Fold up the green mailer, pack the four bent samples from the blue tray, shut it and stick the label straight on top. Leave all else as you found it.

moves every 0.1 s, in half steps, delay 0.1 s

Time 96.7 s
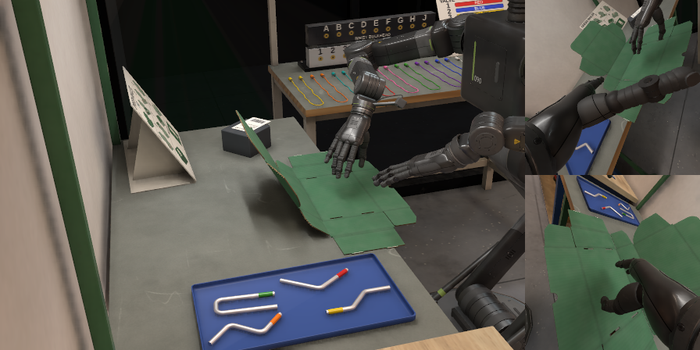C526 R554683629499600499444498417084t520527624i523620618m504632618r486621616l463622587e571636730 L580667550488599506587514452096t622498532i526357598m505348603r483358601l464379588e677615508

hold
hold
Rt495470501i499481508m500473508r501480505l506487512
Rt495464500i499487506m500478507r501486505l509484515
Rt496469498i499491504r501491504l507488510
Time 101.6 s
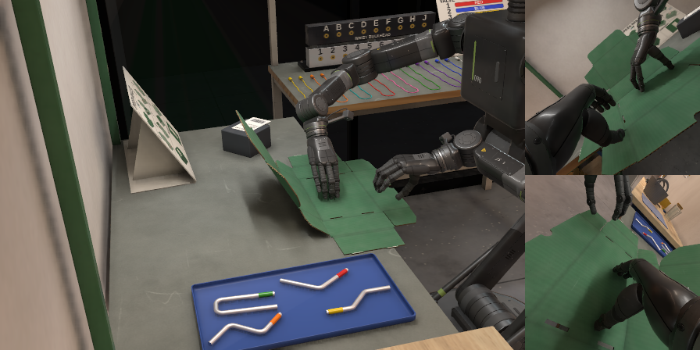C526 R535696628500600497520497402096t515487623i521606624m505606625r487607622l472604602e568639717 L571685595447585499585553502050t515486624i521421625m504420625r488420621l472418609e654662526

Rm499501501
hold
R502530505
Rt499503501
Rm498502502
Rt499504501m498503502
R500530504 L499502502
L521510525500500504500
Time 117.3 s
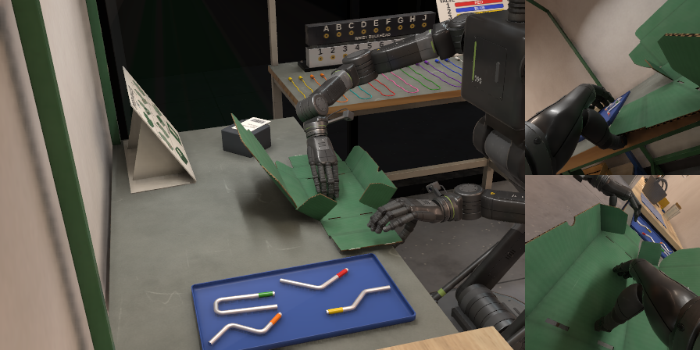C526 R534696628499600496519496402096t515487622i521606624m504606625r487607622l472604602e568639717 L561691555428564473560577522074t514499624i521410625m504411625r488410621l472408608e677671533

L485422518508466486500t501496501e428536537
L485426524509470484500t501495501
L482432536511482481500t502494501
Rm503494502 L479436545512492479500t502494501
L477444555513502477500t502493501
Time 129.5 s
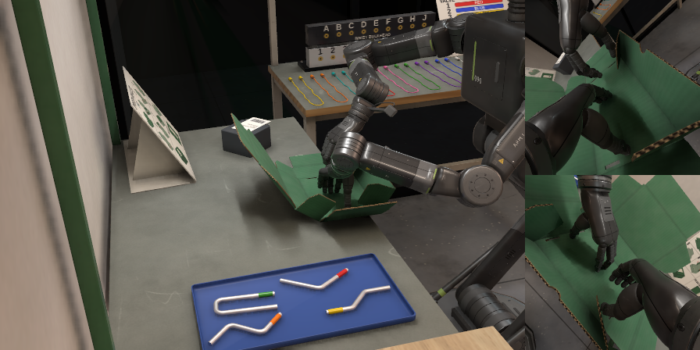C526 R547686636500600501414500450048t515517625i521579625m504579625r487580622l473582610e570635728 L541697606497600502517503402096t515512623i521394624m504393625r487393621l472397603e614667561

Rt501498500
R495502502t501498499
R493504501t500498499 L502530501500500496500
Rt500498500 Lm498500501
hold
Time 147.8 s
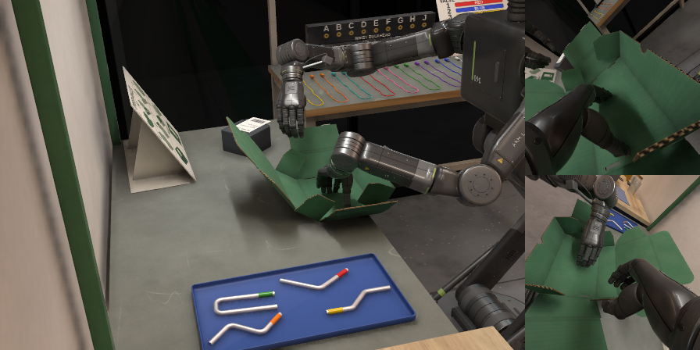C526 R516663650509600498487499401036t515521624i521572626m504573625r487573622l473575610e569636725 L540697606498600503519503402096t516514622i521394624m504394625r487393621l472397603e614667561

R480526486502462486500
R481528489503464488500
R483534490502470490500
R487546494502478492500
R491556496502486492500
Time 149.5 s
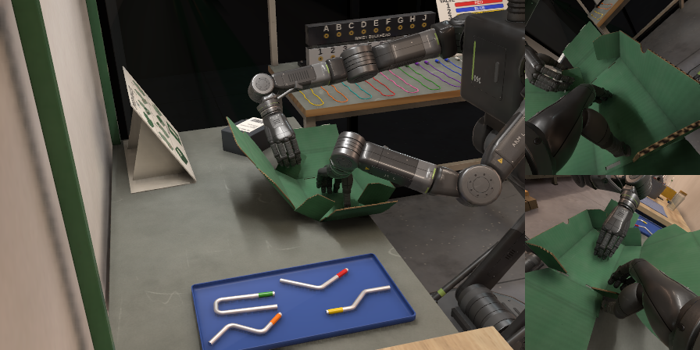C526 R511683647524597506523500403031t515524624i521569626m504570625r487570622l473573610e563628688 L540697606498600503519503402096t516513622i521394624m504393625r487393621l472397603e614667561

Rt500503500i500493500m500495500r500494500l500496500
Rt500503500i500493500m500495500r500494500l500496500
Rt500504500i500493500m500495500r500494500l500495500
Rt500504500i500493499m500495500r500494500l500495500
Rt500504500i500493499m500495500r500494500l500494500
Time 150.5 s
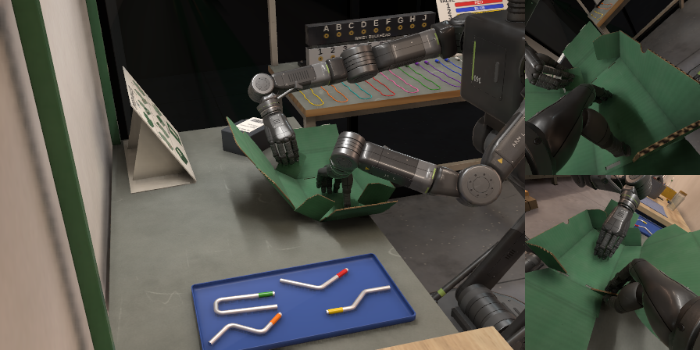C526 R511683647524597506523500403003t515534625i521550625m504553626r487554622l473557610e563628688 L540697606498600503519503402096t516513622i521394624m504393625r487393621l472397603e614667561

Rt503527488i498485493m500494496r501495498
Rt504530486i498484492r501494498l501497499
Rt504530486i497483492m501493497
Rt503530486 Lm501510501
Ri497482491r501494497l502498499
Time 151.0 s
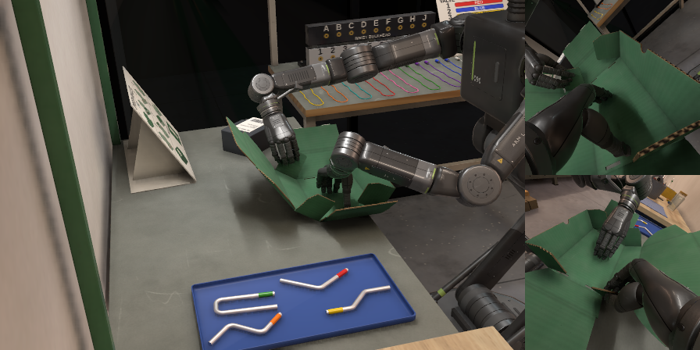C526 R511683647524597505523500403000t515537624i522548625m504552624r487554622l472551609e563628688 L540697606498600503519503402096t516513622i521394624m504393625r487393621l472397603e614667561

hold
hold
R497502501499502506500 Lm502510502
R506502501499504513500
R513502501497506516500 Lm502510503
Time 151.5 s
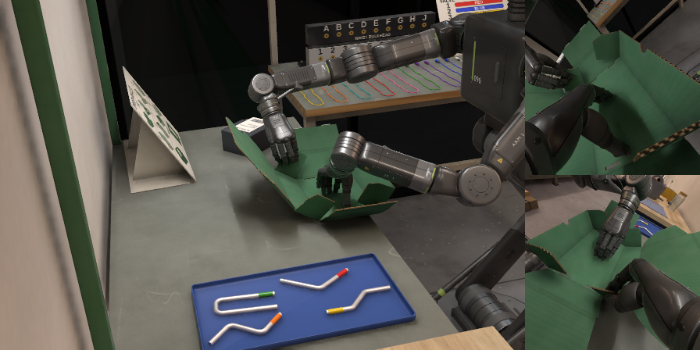C526 R511683647523597505523500403000t515537624i520548625m505551624r487553622l472550609e563629690 L540697606498600502518503402096t516513622i521394624m504393625r487393621l472397603e613667561

R517502501496506518500r501495498l502500500e515542593
R522502501496508523500
R527504499494510528500
R531506499494510532500
R532510497493510534500
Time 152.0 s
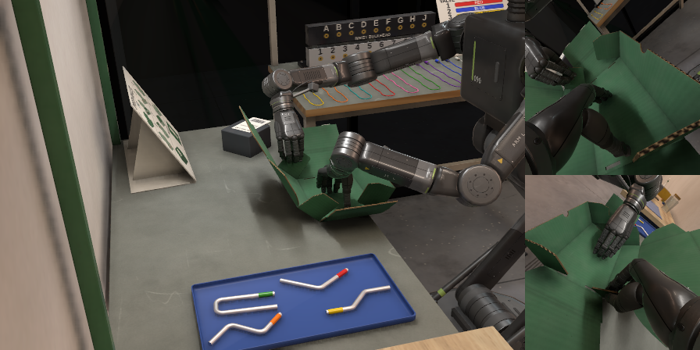C526 R515683647505600502518501402000t514537624i520548625m505551624r488553622l473551609e567640712 L540697606498600503518503402096t516513622i521394624m504393625r487393621l472397603e613667561

R532512497493510534500
R532516497493510534500
R530518496496508533500
R530520496496508533500
R528522495498510534500
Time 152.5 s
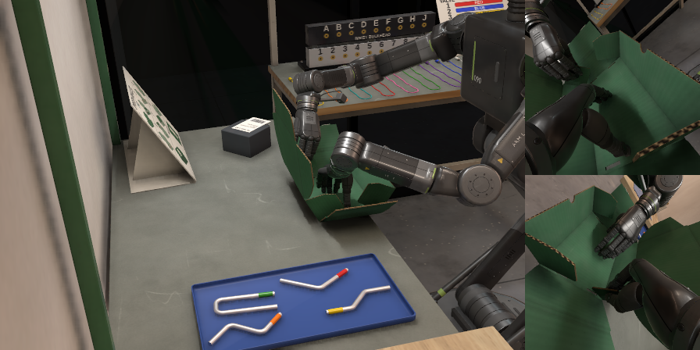C526 R521684646475597498511500401000t514537624i520549625m505551624r488553622l472550609e575647729 L540697606498600503518503402096t516513622i521394624m504393625r487393621l472397603e613667561

R527524495498510534500
R525526494498510532500
R525526494497508530500 Lm502510502
R518522495497506521500
R511514496498502508500t506529487i499480491m500495498r500497499l501500500
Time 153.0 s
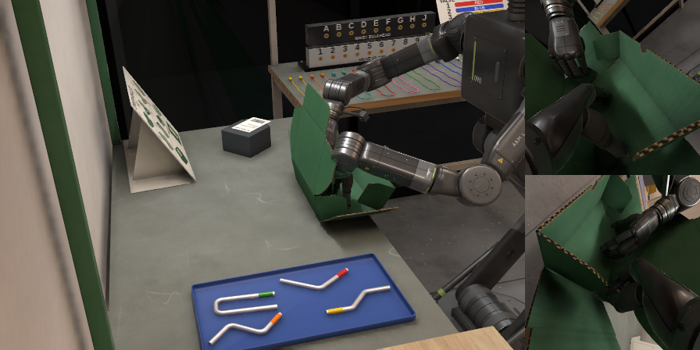C526 R526688645447585499503500400000t514537624i520549625m505551624r488551621l472550609e583653737 L540697606497600503518503402096t516513622i521394624m504393625r487393621l472397603e614667561

hold
hold
hold
R503510499
R503516499
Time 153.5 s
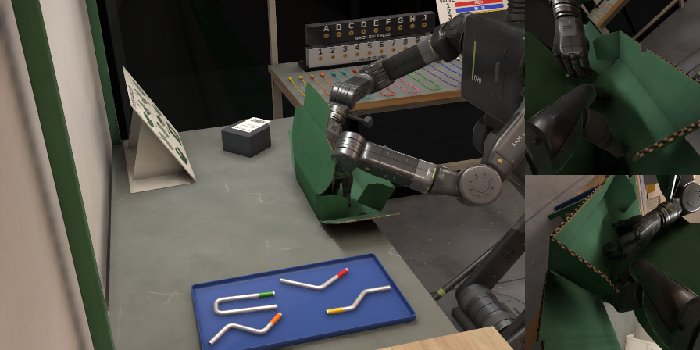C526 R527689644443582498502500400000t515537624i520549625m505550624r487551621l473551609e585654738 L540697606498600503518503402096t516513622i521394624m504394625r487393621l472397603e614667561

R503522499
R503526499
R502526501 L505532498
R500526500
R497526501 Lm503510502
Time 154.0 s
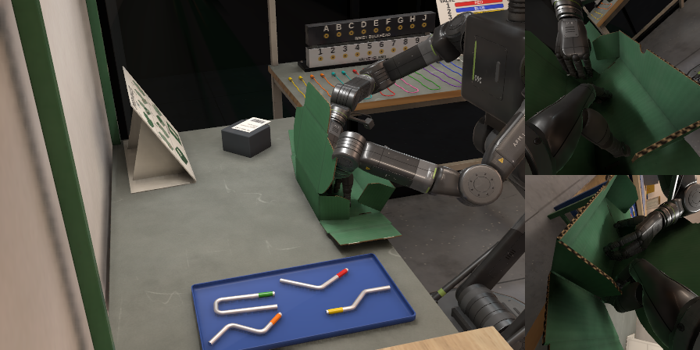C526 R527690644443582498502499400000t514537624i520549625m505550624r488550621l473551609e585655738 L540697606497600503519503402096t515513622i521394624m503394625r487393621l472397603e614667561

R497528501t506529486m500497499r500499500
R497528501t504529486i499482492m500495497r501498499 L503532497
R497528501 Lt498493501m504510502
hold
hold
R497530501
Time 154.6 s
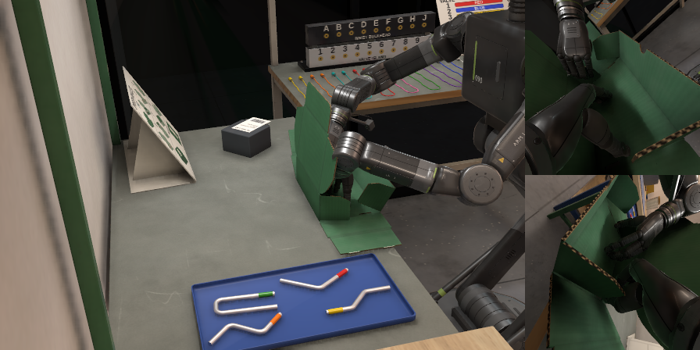C526 R527690644442582498502499400000t513537623i520549625m505550623r488550621l473550609e585655738 L540697606497600502519503402096t515513622i521394624m504393625r487393621l472397603e613667561

R497532501
hold
hold
hold
R497534501 Lm504511502
hold
hold
hold
hold
hold
Lm504511502
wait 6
Lm505511502
hold
hold
hold
hold
Lm503510502
Lm502510502
hold
hold
Lm502510502
hold
Lm501510502
hold
Lm501509502
hold
hold
Lt499494502
L496492498499500497500
L502464496497498492500
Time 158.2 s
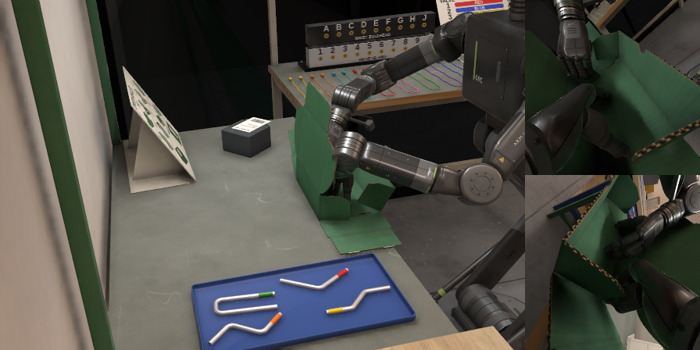C526 R527691644442582498502499400000t513537623i520549625m505550623r488550621l473550609e586655738 L541697606497600503518503402096t514513622i521394624m504394625r487393621l472397603e613667561

L509430495499494493500t500496501m501507502
R497532503 L520406496502484495500t501503500m499495499
L529394498504472500500m498492499
L534396498506464501500t501504500m499493498
L533410500510462502500m499496499
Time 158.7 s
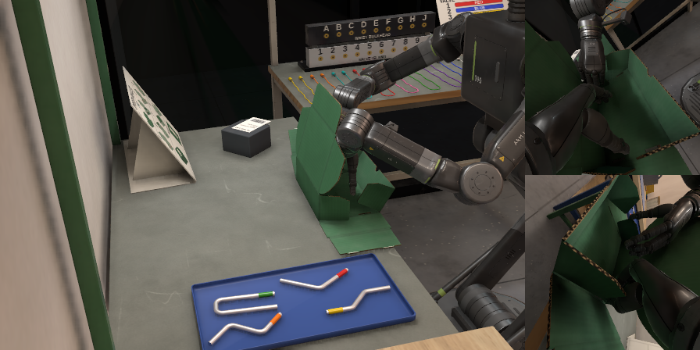C526 R527691644442582498502499400000t513537623i520549625m505549623r488550620l473550609e586655738 L544680606500600503529503404096t514511623i521394624m505398626r487393621l472397603e613665558

L522440499513462506500
R497534503 L513468500513462510500
L510484498513462510500
L510484498512462512500
L512484499512462512500
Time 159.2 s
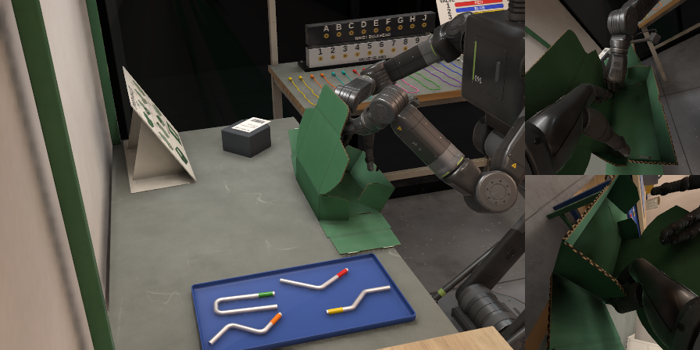C526 R527691644442582498502499400000t513537623i520549625m505549623r488550620l473550609e586655738 L551665606491599511557514419096t515513623i521394624m504394625r487393621l472397603e620669554

L512484499512462512500
L511486501514462513500e536534517
L509486500514462513500e536534523
L510486502512464512500
L506488507510464511500
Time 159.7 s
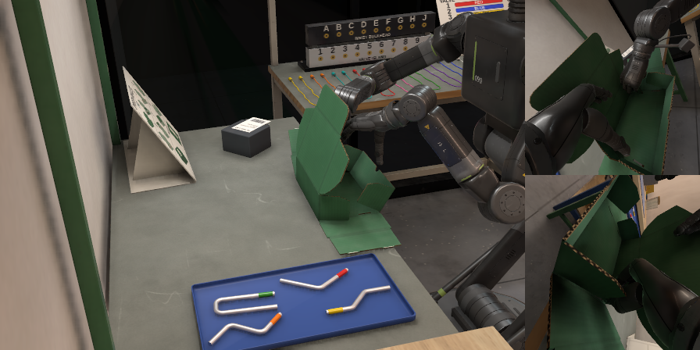C526 R527691644442582498502499400000t513537623i520549625m505549623r488550620l473550609e586655738 L554661606475596516578529444096t515513623i521394624m504394625r487393621l472397603e629677557

L495498520509462515500
L485506533506462516500
L482510540503462517500e512522541
L479510541501462516500e503508521
L480510539502462519500e498502514
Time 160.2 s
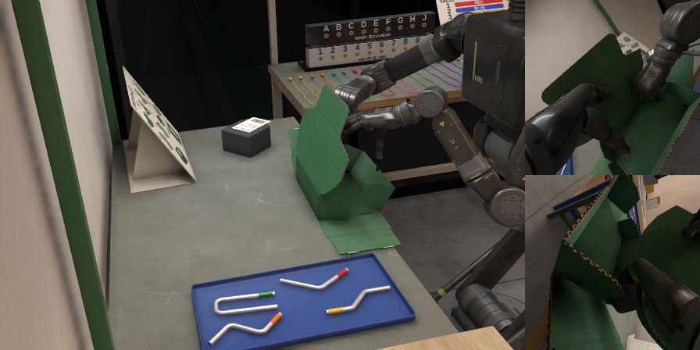C526 R527691644442582498502499400000t513537623i520549625m505549623r488550620l473550609e586655738 L553660612459590512586543473096t515512623i521394624m504394625r487393621l472397603e634684566

L478508538503464517500e489500519
L474506532504468515500e480498519
L465500524501474512500e468488512
L453492507501486507500e451470486
L439484494e441452462
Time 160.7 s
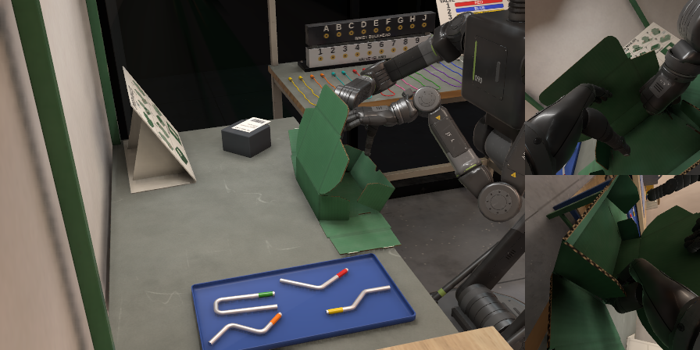C526 R527691644442582497502499400000t513537623i520549625m505550623r488550620l473550609e585655738 L547661620445584500584555499096t515512623i521394624m504394625r487393621l472397603e631683570

L432486484e443450461
L432492484e459462479
L432498484e470476493
L432502484e476480500
L432508486500500500500
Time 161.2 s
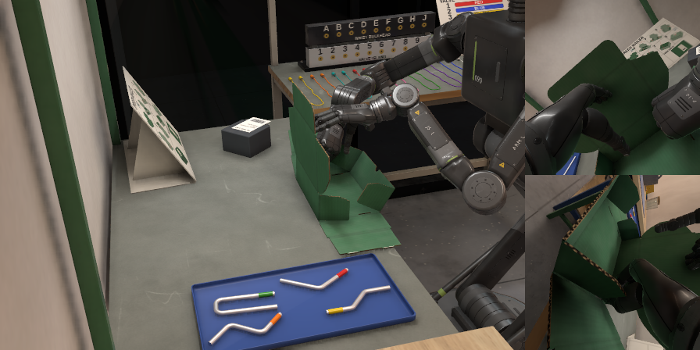C526 R527691644442582497502499400000t513537623i520549625m505550623r488550620l473550609e586655738 L532658618444583499583556500096t515512623i521394624m504394625r488394622l472397603e619674564

L433514487r500498499
L438522487
L442526487r500499500
L446528488
L454526490m500497500
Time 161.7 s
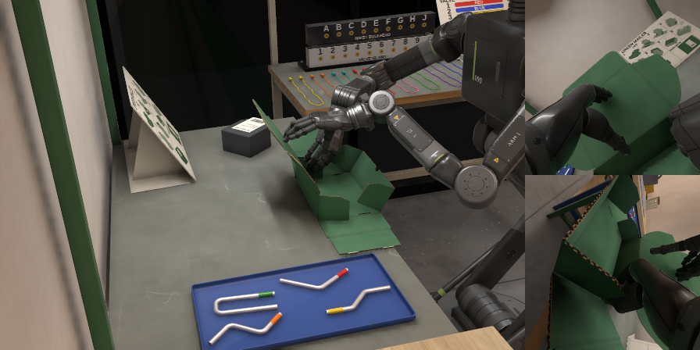C526 R527691644442582497502499400000t513537623i520549625m505550623r488550620l473550609e586655738 L518662615444583499583556500096t515512623i521394624m504396626r488393621l472397603e614670566

L470518493m500497499r500501500
L485508495m500496499
hold
hold
L521482503
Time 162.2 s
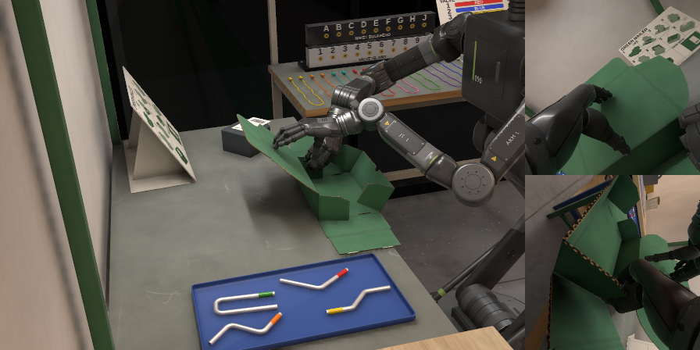C526 R527691644442582497502499400000t513537623i520549625m505550623r488550620l473550609e586655738 L512665614444583499583556500096t515512623i521394624m504393625r488393621l472397603e613670567

L543462507502498501500e507502490
L560450508
L564454509502498501500e505496485
L581472515m500500501e514506484
L596490515e526518486
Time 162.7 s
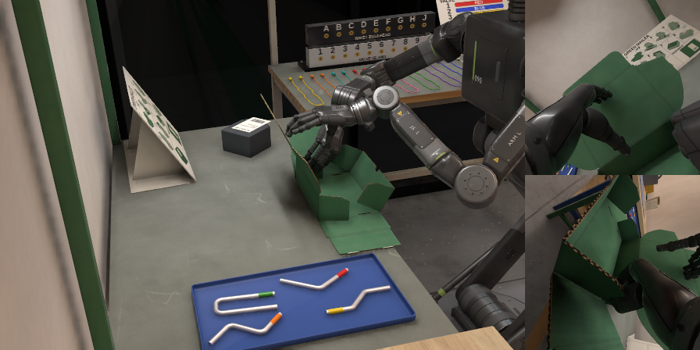C526 R527691644442582497502499400000t513537623i520549625m505550623r488550620l473550609e586655738 L523656616443582499582557502096t515512623i521394624m504392625r488393621l472397603e615670565

L600506497499500497500m500502500
L587506469499500497500
R496532505504500491500 L569508435501502494500
R493528506504500486500 L557508409501502494500
R490526507505498485500 L551508394499504493500e578482397
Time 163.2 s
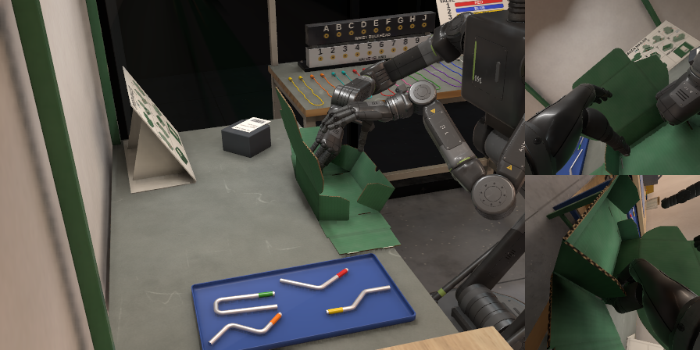C526 R527691644443582497502499400000t513537623i520549625m505550623r488550620l473550609e585655738 L545655613443582499582557502096t515512623i521394624m504394625r488393621l472397603e625674557

R489522506505498485500 L550510391499504493500e589470393
R488520508505498485500 L547508392499502493500e596460396
R488518508505498485500 L546510394501500494500
R487516509504498486500 L545516397501496494500
R490514508504498486500 L544524399501492494500
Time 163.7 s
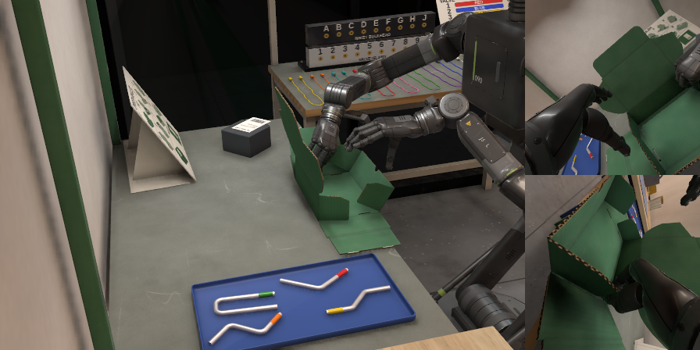C526 R526690644451587498504500400000t514538623i520549625m505550623r488550620l473550609e583652737 L558657586447585500585553500096t515513623i521394624m504394625r488393621l472397603e647667532

L541528400501488494500
R495514506501500494500 L540534397501484494500
L536540398500486496500
L532548400500490496500e597406461
L528554401500496496500e584402470
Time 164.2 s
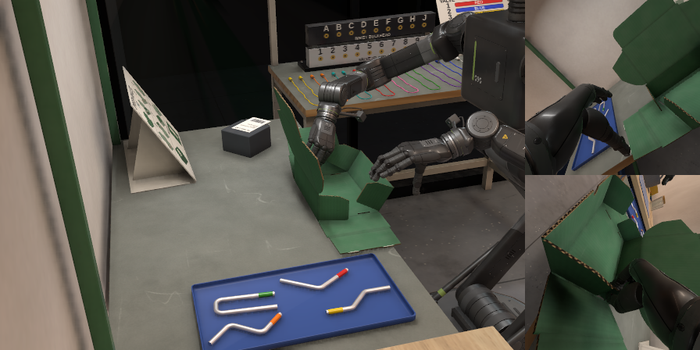C526 R526690645456590498505501400000t514538623i520549625m505550623r488550620l473550609e582651736 L569665561451587496587549508096t515513623i521394624m504394625r488393621l472397603e674652518

L524554410498498495500e566416480
L513538442e536452492
hold
L498502499500500500500
hold
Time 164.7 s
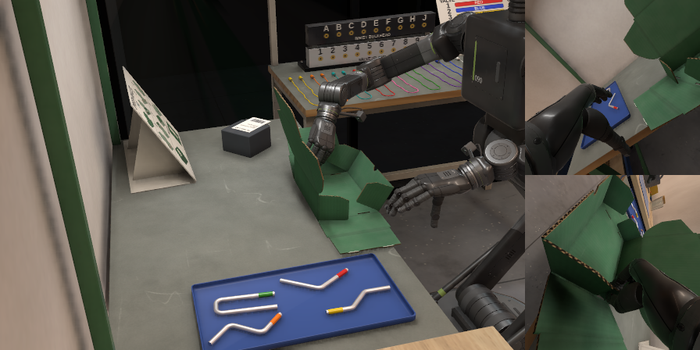C526 R526690645456590498505501400000t514538623i520549625m505550623r488550620l473550609e582651736 L574674544454588495588547510096t515513623i521394624m504394625r488393621l472397603e688636513

hold
hold
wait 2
L492502503
L490504502
hold
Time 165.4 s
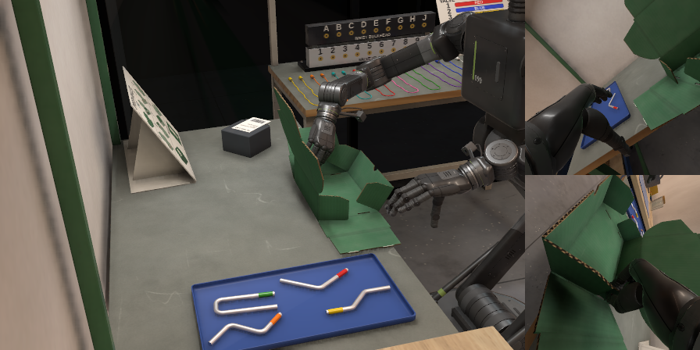C526 R526690645456590498505501400000t514538623i520549625m505550623r488550621l473550609e582651736 L574675544453588495588547510096t515513623i521394624m504394625r488393621l472397603e688636514

hold
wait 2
Lr500501500
Li501500500m501500500r500518501l500505502
Li502500500r500547490l502530505
Li502500500m502500500r502561461l506558488
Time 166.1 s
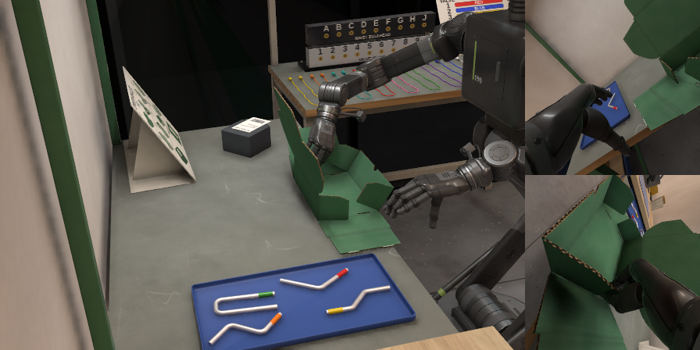C526 R526690645456590498505501400000t514538623i520549625m505550623r488550621l473550609e582651736 L573675544453588495588547510096t515513623i522395624m505394625r488406622l472402606e687637514

Lr503543446l506555460
Ll506529455
hold
Lr500500495
Ll501500498
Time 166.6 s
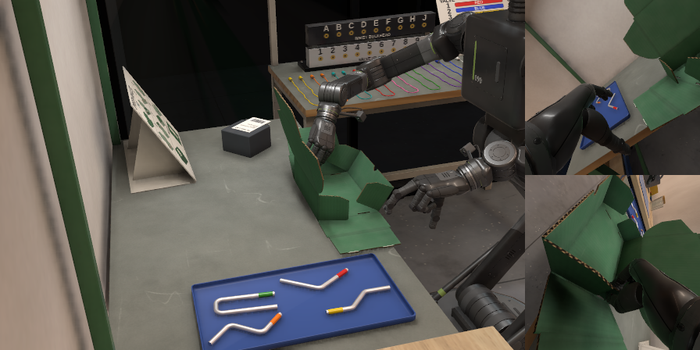C526 R526690645456590498505501400000t514538623i520549625m505550623r488550621l473550609e582651736 L573675544453588495588547510096t515512623i523395624m506394625r490460568l479462564e687637514

Ll501500498
hold
hold
Ll500499499
hold
hold
Ll500499499
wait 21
R494508504502500496500
R491502505
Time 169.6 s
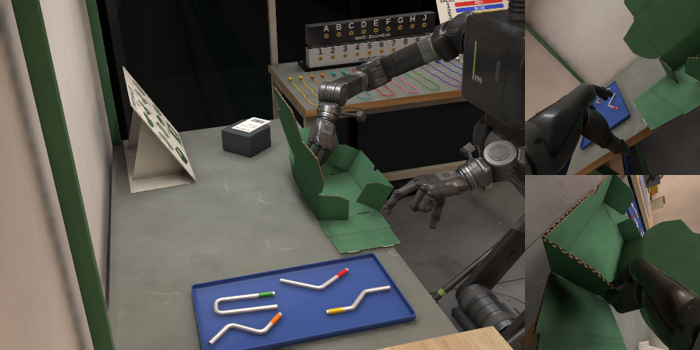C526 R526690645456590498505501400000t514538623i520549625m505550623r488550621l473550609e582651736 L573675544453588495588547510096t515512623i523395624m506394625r490460566l479461560e687637514

R489496504501498494500
R491492505
R491490505500498496500
R492488503
R495490502499500497500
